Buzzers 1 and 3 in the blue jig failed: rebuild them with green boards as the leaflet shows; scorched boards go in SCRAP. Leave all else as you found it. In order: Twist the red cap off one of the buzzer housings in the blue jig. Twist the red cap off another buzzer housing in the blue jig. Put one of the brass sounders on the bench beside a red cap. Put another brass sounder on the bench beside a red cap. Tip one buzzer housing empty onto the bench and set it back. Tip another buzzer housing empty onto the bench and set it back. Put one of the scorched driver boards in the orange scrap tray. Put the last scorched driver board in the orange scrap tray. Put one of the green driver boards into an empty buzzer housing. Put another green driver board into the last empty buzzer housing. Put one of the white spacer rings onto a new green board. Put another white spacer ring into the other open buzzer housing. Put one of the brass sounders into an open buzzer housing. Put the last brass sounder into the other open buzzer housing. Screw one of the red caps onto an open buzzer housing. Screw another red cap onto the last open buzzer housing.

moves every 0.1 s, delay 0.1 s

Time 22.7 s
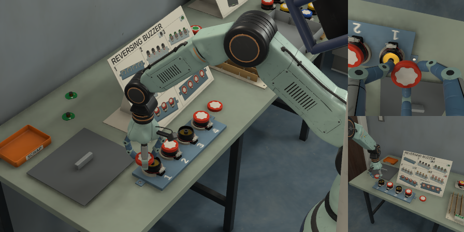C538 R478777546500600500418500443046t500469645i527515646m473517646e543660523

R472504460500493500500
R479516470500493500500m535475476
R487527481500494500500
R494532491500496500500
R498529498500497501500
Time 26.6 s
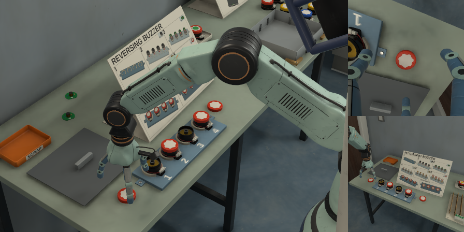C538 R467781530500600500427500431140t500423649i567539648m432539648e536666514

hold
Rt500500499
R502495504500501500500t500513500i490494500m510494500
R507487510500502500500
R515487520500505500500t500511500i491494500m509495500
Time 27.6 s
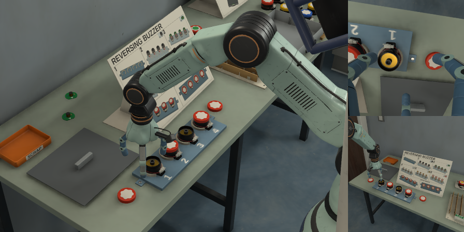C538 R480777549500600500414500449105t500437647i551530647m449530647e543660522

R512513517500508500500t500508500i490494500m509494500
R506515508500505500500t500508500i490494497m510494498
R501512503t500508500i490494492m510494494
R500507500t500508500i490494489m511494490
Rt500509499i490494489m511494488
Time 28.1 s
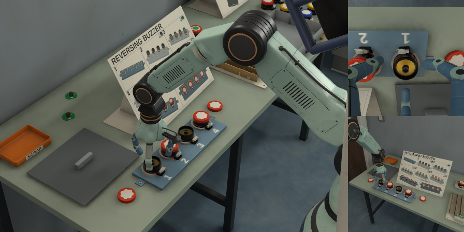C538 R484783556500600499409499459072t500449647i534520642m464520643e544663527

Rt500512493i490494493m510495491
Rt500512490i491495497m509495496
Rt500512488i491495499m509495499
Rt500511492m510494500
Rt500508496i495497500m505497500
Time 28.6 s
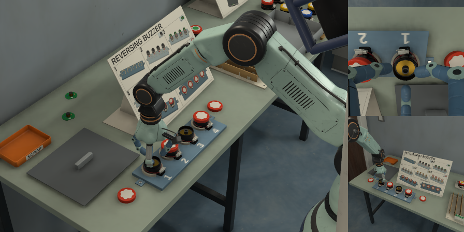C538 R484783555500600500409500459037t500467635i520512633m479512633e544663527

Rt500506499i496497500m504497500
Rt500505500i497498500
R500501500t500505500
R500502500t500507500
R500503500
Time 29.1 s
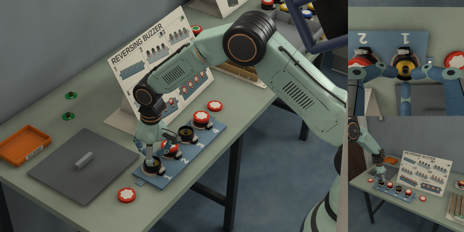C538 R484784555500600500409500459023t500477633i515508633m485508633e543663527

R500504500t500500499i499500499m501500499
R500505500t500501499i496498498m504498498
R500506500t500502500i499500500m501500500
R500506500t500503499i497498498m503498498
R500506500t500502501i502501501m498501501
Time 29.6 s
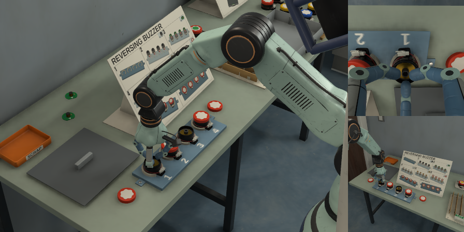C538 R484786555500600500409500459016t500482632i513508632m487507632e543664528

R500505500
R500505500t500500501
R500500500
hold
hold
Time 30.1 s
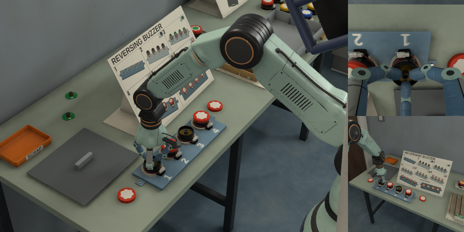C538 R484788555500600500409500459017t500483633i514508632m486508632e542665528

hold
Rm499501500
hold
Rt500501500i500500501m500500501
R500501499t500505500i496498501m504498501
R500502499m504498500
R500503500t500500499i499500500m501500500
Rt500507495i490494493m511494492
Ri492495494m509495494
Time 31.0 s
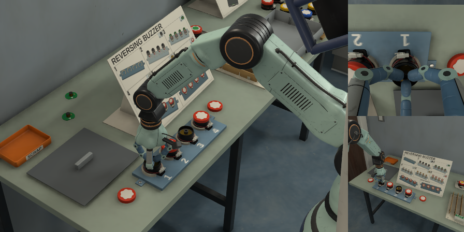C538 R484788555500600500409499459010t500487632i510506632m489507632e542665528

Rm509495494
Rt500507496i491495494m509494493
Rt500508496i490494493m510494493
Rt500508495i490494492m511493492
R500492499t500509495i489493492
R499477498t500509494i488493491m512492490
R491472488t500510493i487493490
